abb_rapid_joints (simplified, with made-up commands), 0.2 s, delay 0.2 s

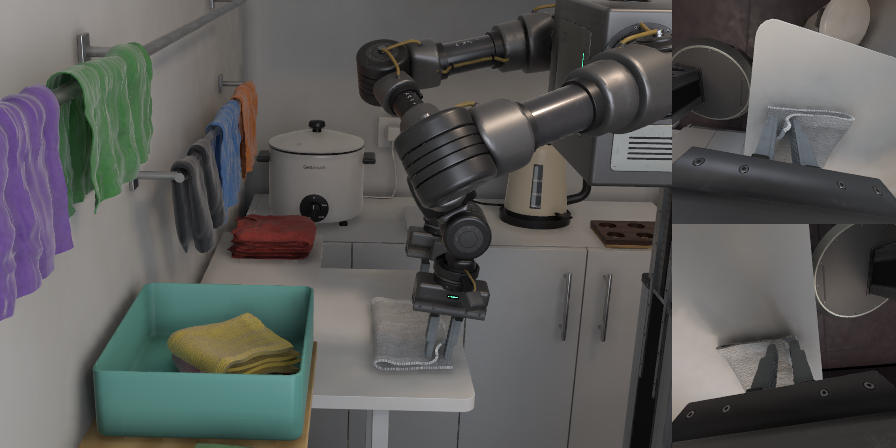R joints 82 -4 -118 114 -66 -27 115, 351 -5 27, 13 8 -99, -99 0 -13, 18. L joints 79 36 -119 131 -61 -37 87, 354 220 28, 13 -9 -99, 99 0 13, 19. Torso joints 843. Base. Camera 497 1540 645, 2 -95 -30, -100 -2 1
T_ROB_R: MoveAbsJ [81.9,-4.1,-118.4,113.7,-66.3,-27.1,115.4], v10, fine, tool0;
T_ROB_R: g_MoveTo 18.5;
T_ROB_L: MoveAbsJ [79.2,35.8,-118.9,130.5,-61.4,-36.6,87.3], v10, fine, tool0;
T_ROB_L: g_MoveTo 18.8;
Set_torso [843.4];
Set_base [0.0,0.0,0.0];

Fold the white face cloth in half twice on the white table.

T_ROB_R: MoveAbsJ [81.4,-4.6,-117.3,114.9,-67.0,-24.1,117.4], v80, fine, tool0;
T_ROB_R: g_MoveTo 30.1;
T_ROB_L: MoveAbsJ [79.9,34.4,-119.4,132.2,-63.6,-33.1,91.5], v60, fine, tool0;
T_ROB_L: g_MoveTo 30.4;
Set_base [0.1,0.0,0.0];
